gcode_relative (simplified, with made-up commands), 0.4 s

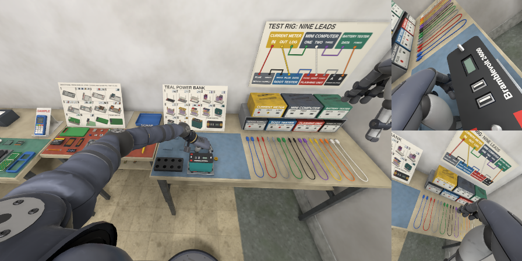R 444 -193 559, 0 0 -100, 100 0 0, 96, tips 15 -12 123, 21 106 124, 4 106 125, -13 107 122, -28 104 102. L 607 159 32, -1 0 -100, -39 92 0, 34, tips 15 -22 125, 23 -71 125, 6 -71 125, -10 -40 66, -22 -39 60. Base. Camera 127 28 739, 66 24 -71, 34 -94 0

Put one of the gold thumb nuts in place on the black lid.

T2 G91 G1 X-0.1 Y0.1 Z-14.2 A0.0 B0.0 C0.0 S34.4
